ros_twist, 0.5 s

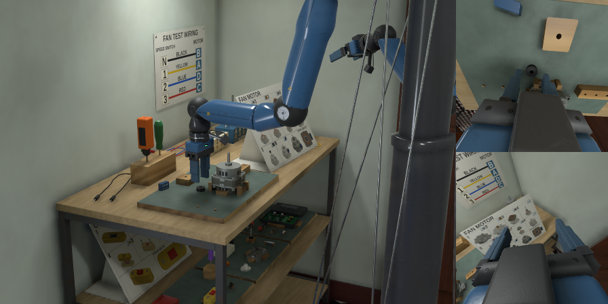R 495 -214 403, 91 0 -42, -1 -100 0, 94. L 427 408 67, 0 0 -100, 49 -87 0, 43. Base. Camera -1265 1230 713, 84 -46 -29, -48 -88 0

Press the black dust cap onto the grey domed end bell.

right_twist: {linear: {x: 0.000, y: 0.000, z: 0.000}, angular: {x: 0.00, y: 0.00, z: 0.00}}
right_gripper: {position: 0.094}
left_twist: {linear: {x: -0.003, y: -0.002, z: -0.060}, angular: {x: 0.00, y: 0.00, z: 0.00}}
left_gripper: {position: 0.043}
cmd_vel: {linear: {x: 0.000, y: 0.000}, angular: {z: 0.000}}
